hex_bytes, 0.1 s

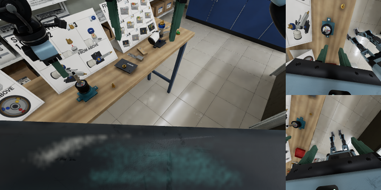R 5 141 261, 0 100 0, 100 0 -3, 110. L -298 308 314, 0 100 0, 69 0 -73, 35. Base. Camera 535, 0 83 56, 100 0 0

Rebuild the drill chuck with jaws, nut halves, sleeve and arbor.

8008008008008008000007B68497CC7FB7FF7E4AE8800800800
